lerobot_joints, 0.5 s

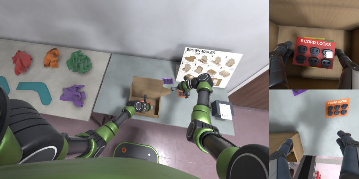R joints 13 19 64 47 -94 76, 564 -231 909, 2 14 -99, -1 -99 -14, 124, tips 0 -71 146, 12 70 147, -12 70 146. L joints -28 0 69 42 -37 80, 476 -2 800, 43 3 -90, -2 -100 -4, 121, tips 0 69 145, 12 -68 147, -12 -69 146. Torso joints 798. Base. Camera 92 10 1785, 46 8 -89, 17 -99 0
{"right_j1.pos": 13.1, "right_j2.pos": 18.9, "right_j3.pos": 64.3, "right_j4.pos": 47.0, "right_j5.pos": -93.9, "right_j6.pos": 76.1, "right_grip.pos": 98, "right_thumb_x.pos": 0.0, "right_thumb_y.pos": -71.1, "right_thumb_z.pos": 145.6, "right_index_x.pos": 11.5, "right_index_y.pos": 70.2, "right_index_z.pos": 146.8, "right_middle_x.pos": -11.5, "right_middle_y.pos": 69.9, "right_middle_z.pos": 146.5, "left_j1.pos": -27.6, "left_j2.pos": -0.3, "left_j3.pos": 68.5, "left_j4.pos": 41.9, "left_j5.pos": -37.1, "left_j6.pos": 79.8, "left_grip.pos": 96, "left_thumb_x.pos": 0.0, "left_thumb_y.pos": 69.4, "left_thumb_z.pos": 145.1, "left_index_x.pos": 11.5, "left_index_y.pos": -68.0, "left_index_z.pos": 146.5, "left_middle_x.pos": -11.5, "left_middle_y.pos": -69.2, "left_middle_z.pos": 145.8, "t1.pos": 798.4, "forward.pos": 0.0, "left.pos": 0.0, "turn_left.pos": 0.0}

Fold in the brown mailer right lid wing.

{"right_j1.pos": 14.3, "right_j2.pos": 8.2, "right_j3.pos": 77.7, "right_j4.pos": 48.7, "right_j5.pos": -91.7, "right_j6.pos": 71.5, "right_grip.pos": 98, "right_thumb_x.pos": 0.0, "right_thumb_y.pos": -70.9, "right_thumb_z.pos": 146.2, "right_index_x.pos": 11.5, "right_index_y.pos": 70.1, "right_index_z.pos": 146.9, "right_middle_x.pos": -11.5, "right_middle_y.pos": 69.5, "right_middle_z.pos": 146.9, "left_j1.pos": -27.6, "left_j2.pos": 0.3, "left_j3.pos": 66.1, "left_j4.pos": 42.4, "left_j5.pos": -36.2, "left_j6.pos": 78.9, "left_grip.pos": 94, "left_thumb_x.pos": 0.0, "left_thumb_y.pos": 68.4, "left_thumb_z.pos": 146.1, "left_index_x.pos": 11.5, "left_index_y.pos": -68.0, "left_index_z.pos": 146.5, "left_middle_x.pos": -11.5, "left_middle_y.pos": -66.2, "left_middle_z.pos": 147.8, "t1.pos": 797.2, "forward.pos": 0.1, "left.pos": -0.1, "turn_left.pos": 0.0}
